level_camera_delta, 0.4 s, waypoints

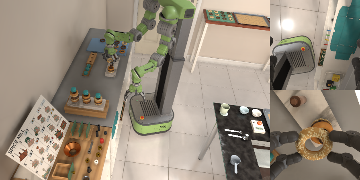R -128 1189 1563, 0 100 1, 81 0 -59, 41, tips 19 -30 131, 18 27 130, -18 26 130, -18 -29 131. L 84 1241 1187, 0 100 0, -100 0 0, 126, tips 18 74 147, 18 -74 147, -18 -74 147, -18 74 147. Base. Camera 1311, 5 70 72, 100 -7 0

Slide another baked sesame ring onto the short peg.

R506509481499499500485t500505498i500492497m500492497r500510497 L500500500500500500500 B500500500
